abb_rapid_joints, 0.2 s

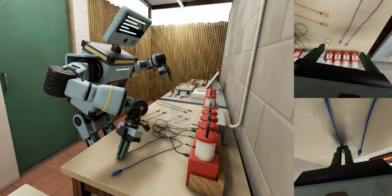R joints 113 65 -110 107 73 -93 157, 421 -448 24, -16 -39 -90, 93 -37 -1, 11. L joints 128 85 -84 139 89 -83 40, 394 330 236, 41 -10 -91, 25 97 1, 110. Torso joints 425. Base. Camera 728 -930 413, -37 90 -25, 92 39 3
T_ROB_R: MoveAbsJ [113.1,64.7,-110.3,106.6,72.7,-92.7,156.6], vmax, fine, tool0;
T_ROB_R: g_MoveTo 11.1;
T_ROB_L: MoveAbsJ [127.9,84.9,-84.2,138.6,89.0,-82.7,40.2], vmax, fine, tool0;
T_ROB_L: g_MoveTo 110.0;
Set_torso [425.4];
Set_base [0.0,0.0,0.0];

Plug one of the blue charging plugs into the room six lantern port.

T_ROB_R: MoveAbsJ [116.2,65.0,-107.9,106.6,74.9,-96.9,153.3], vmax, fine, tool0;
T_ROB_R: g_MoveTo 0.0;
